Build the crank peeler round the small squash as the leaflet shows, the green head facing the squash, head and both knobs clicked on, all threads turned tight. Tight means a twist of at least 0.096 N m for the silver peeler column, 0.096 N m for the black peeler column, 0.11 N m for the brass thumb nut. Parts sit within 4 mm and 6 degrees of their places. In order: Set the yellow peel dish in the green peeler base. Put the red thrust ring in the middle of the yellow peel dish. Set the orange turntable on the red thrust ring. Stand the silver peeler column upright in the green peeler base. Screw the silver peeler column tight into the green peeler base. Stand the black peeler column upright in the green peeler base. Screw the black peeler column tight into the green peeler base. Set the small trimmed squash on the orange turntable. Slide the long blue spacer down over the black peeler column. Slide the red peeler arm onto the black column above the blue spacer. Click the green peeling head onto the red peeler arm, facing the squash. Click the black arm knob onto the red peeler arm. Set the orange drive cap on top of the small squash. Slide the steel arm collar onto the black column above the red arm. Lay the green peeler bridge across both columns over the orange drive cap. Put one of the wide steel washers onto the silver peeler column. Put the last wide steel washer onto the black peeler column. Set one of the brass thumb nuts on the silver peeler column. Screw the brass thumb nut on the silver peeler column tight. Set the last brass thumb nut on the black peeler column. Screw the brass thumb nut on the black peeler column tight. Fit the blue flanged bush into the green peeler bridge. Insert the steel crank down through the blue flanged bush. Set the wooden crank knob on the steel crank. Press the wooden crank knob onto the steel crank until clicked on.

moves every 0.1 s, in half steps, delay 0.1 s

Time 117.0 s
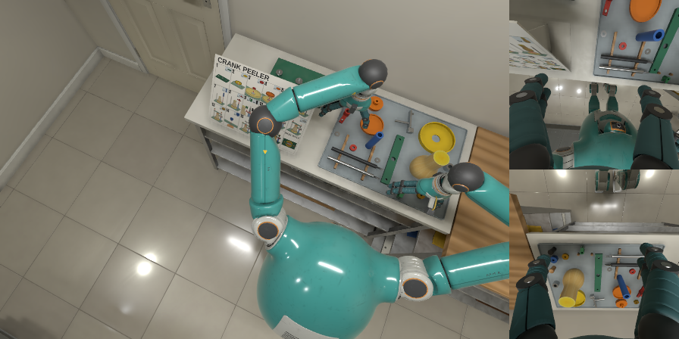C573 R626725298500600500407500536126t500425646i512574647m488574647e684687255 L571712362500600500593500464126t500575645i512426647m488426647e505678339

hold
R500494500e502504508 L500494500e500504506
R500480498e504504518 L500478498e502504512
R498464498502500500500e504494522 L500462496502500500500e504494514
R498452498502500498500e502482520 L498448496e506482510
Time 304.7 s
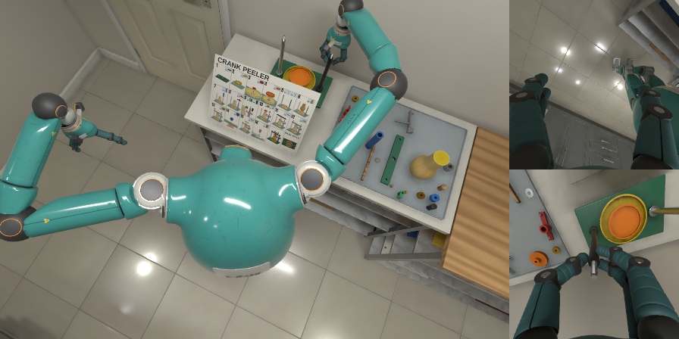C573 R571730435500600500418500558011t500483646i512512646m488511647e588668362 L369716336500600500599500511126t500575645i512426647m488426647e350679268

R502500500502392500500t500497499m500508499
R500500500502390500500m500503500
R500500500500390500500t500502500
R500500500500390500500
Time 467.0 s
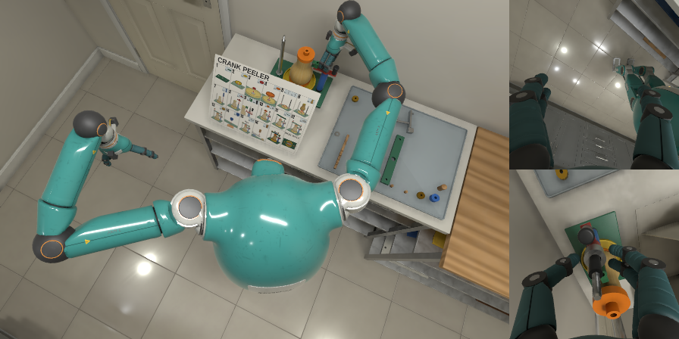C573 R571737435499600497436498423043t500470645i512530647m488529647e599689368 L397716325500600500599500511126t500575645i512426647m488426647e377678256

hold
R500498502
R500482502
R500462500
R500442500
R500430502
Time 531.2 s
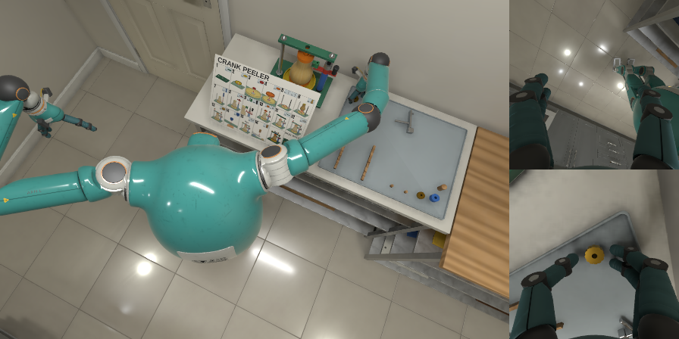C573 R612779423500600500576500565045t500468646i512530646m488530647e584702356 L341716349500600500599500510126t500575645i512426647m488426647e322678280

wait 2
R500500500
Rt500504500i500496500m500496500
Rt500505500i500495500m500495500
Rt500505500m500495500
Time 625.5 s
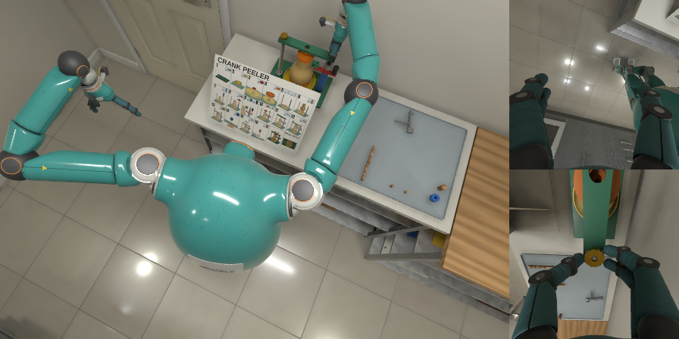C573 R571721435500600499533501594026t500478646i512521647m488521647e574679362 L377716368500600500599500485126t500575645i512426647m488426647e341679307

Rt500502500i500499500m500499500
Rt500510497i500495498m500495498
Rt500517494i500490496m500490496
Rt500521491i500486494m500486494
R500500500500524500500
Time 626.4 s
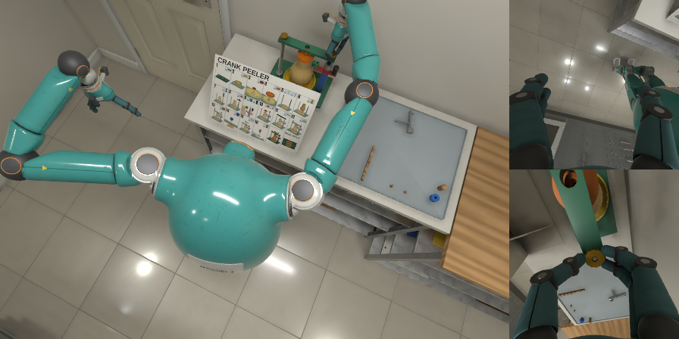C573 R570721435500600500569500572020t500480645i512518646m488517646e574679362 L377716368500600500599500485126t500575645i512426647m488426647e341679307

R502500500498612500500
R502500500500612500500
R502500500500610500500
R502500500498610500500e496490496
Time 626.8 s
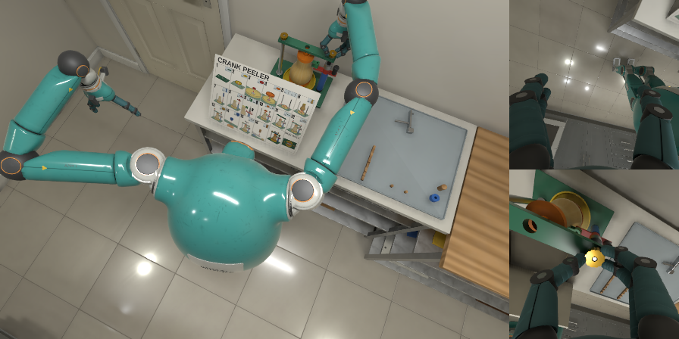C573 R570721435500600500600500497020t500480645i512517646m488517646e574678362 L377716368500600500599500485126t500575645i512426647m488426647e341679307

R500500500498610500500
R500500498500610500500
R500500498500612500500
R500500498498610500500
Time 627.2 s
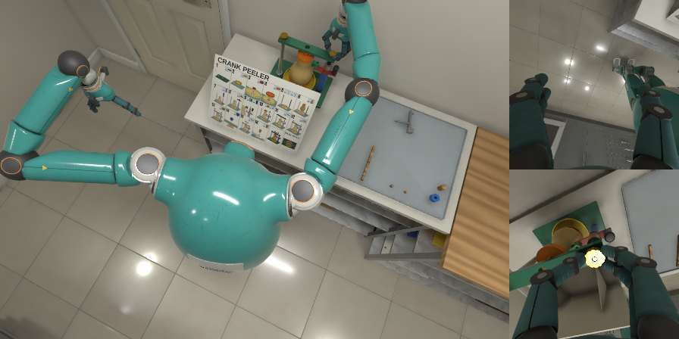C573 R571721435500600500566500425020t500480645i512517646m488517646e574677361 L377716368500600499599500485126t500575645i512426647m488426647e341679307

R500500498498610500500
R500500498500610500500
R500500498500610500500
R500500498498612502500
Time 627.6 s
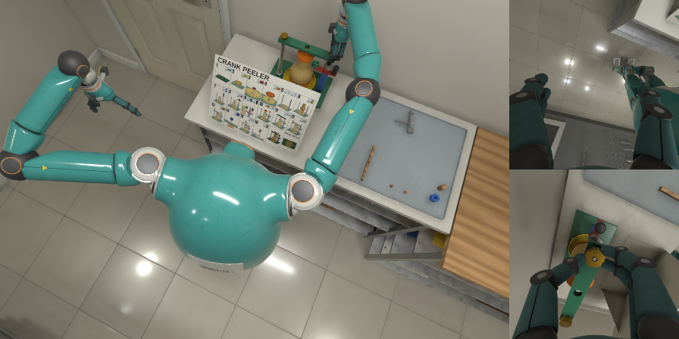C573 R571721435500600500489500401020t500480645i512517646m488517646e574676361 L377716368500600500599500485126t500575645i512426647m488426647e341679307

R498500500498610502500
R498500500500610500500
R498500500500610500500
R498500500498610500500
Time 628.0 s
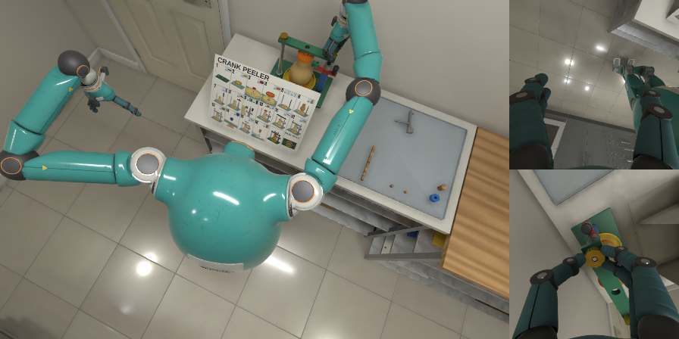C573 R571721435500600500420500441020t500480645i512517646m488517646e574675361 L377716368500600500599500485126t500575645i512426647m488426647e341679307

R498500500498610500500
R498500500500610500500
R498500500500610500500
R498500500500612500500
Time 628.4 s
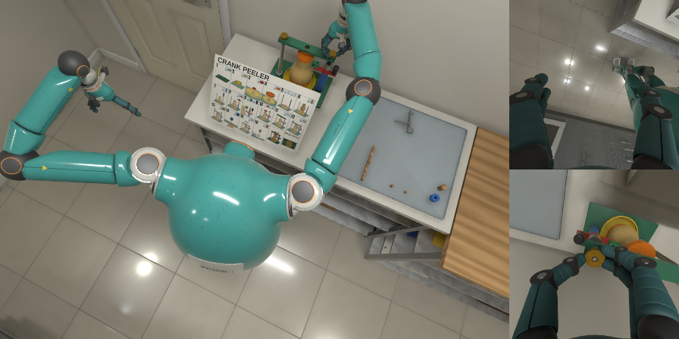C573 R571721435500600500404500529020t500480645i512517646m488517646e573674361 L377716368500600500599500485126t500575645i512426647m488426647e341679307

R498500502500610500500
R500500502500586502500
R500500500500542502500
hold
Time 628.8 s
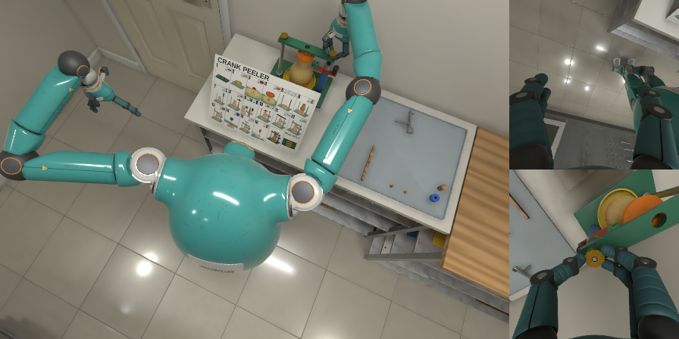C573 R571721435500600500442500581020t500480645i512517646m488517646e573674361 L377716368500600500599500485126t500575645i512426647m488426647e341679307

hold
Rt500515495i500490497m500489497
Rt500505498i500497499m500496499
R500500502500502500500t500499500i500501500m500501500
R500500502500496500500t500498500i500502500m500502500
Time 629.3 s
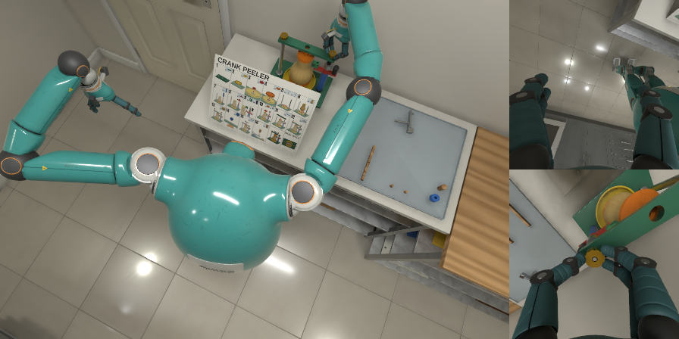C573 R571721435500600500446500584021t500479645i512518646m488518647e573673360 L377716368500600500599500485126t500575645i512426647m488426647e341679307

R500500500500460500500t500497500i500503500m500503500e496496500
R500500500500420498500t500497500i500504500m500504500
R498500500500400498500t500494500i500507500m500506500
R500504500500398500500t500496500
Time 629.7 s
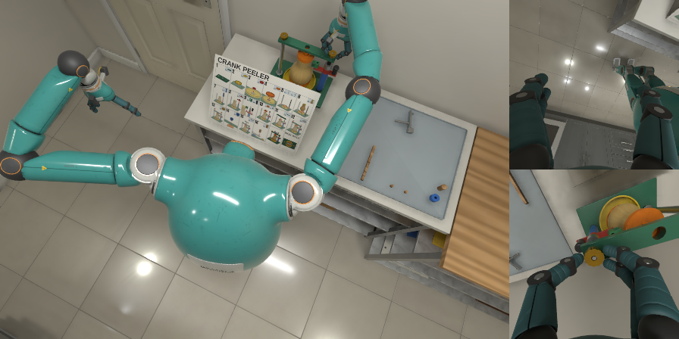C573 R571721435501600500418500557029t500476645i512521646m488522647e573673360 L377716368500600500599500485126t500575645i512426647m488426647e341678307

R500500500500398500500t500498500m500504500
R500498500500398500500
R500500500502398500500
R500502500502398500500
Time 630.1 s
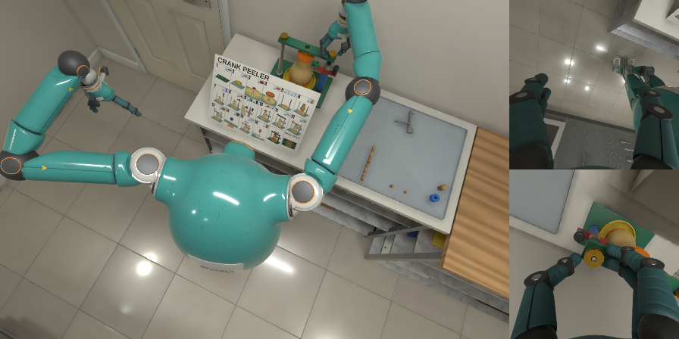C573 R571721435500600500401500484037t500472645i512526646m488526647e573674361 L377716368500600500599500485126t500575645i512426647m488426647e341678307

R500500500500398500500
R500500500500406500500
R500500500500442500500
R500500500500478500500
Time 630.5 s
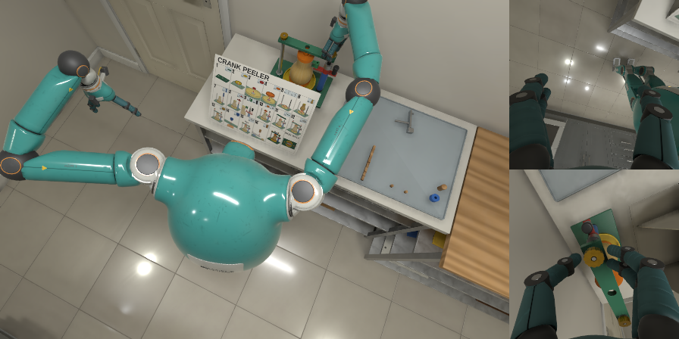C573 R571721435500600500436500424037t500473645i512526646m488526647e573676361 L377716368500600500599500485126t500575645i512426647m488426647e341678307

hold
R500500500
Rt500504500i500496500m500496500
Rt500505500i500495500m500495500
Rt500505500m500495500
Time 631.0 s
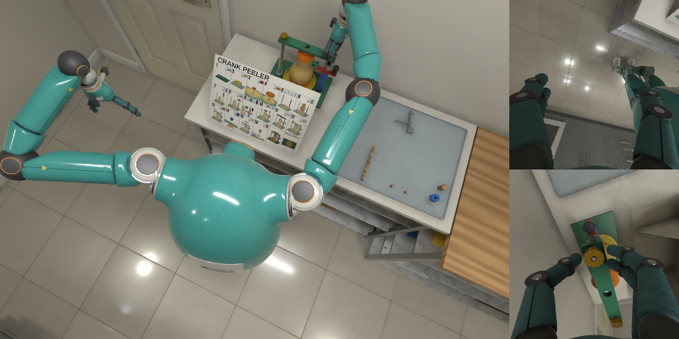C573 R571721435500600500439500421034t500474645i512525646m488525647e573676361 L377716368500600500599500485126t500575645i512426647m488426647e341678307

Rt500505500i500495500m500495500
Rt500502500i500495500m500495500
Rt500499500i500495500m500495500
Rt500499500i500495500m500495500
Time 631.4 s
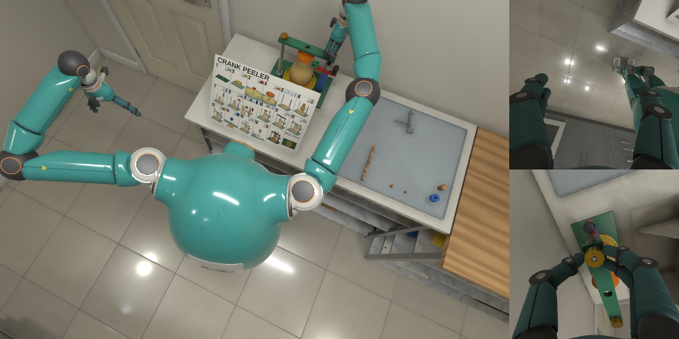C573 R571721435500600500439500421025t500477646i512519647m488519647e573676361 L377716368500600500599500485126t500575645i512426647m488426647e341678307

Rt500504499i500498499m500498499
Rt500513496i500494498m500494498
Rt500520493i500489496m500489496
R500500500500508500500t500521492i500487495m500486495
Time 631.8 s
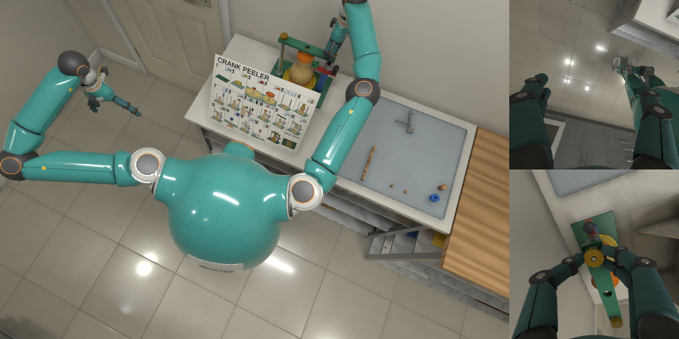C573 R571721435500600500439500421022t500479645i512518646m488518647e573676361 L377716368500600500599500485126t500575645i512426647m488426647e341678307

R500500498500544500500i500486495m500485494
R500500498500580500500
R500498498500598500500i500486495
R500498500498598500500
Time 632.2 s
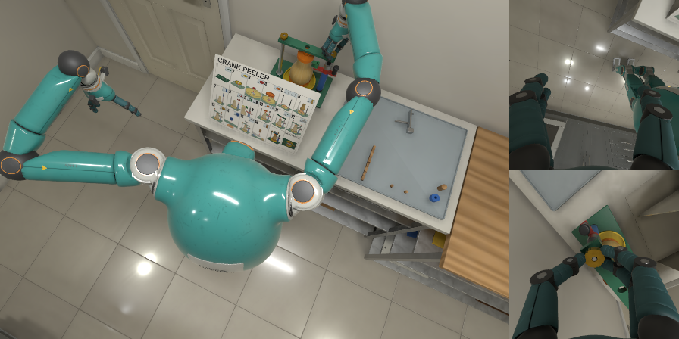C573 R571721435500600500413500451020t500480645i512517646m488517646e574675361 L377716368500600500599500485126t500575645i512426647m488426647e341678307

R500500500500492500500
R498500502502450500500
hold
hold
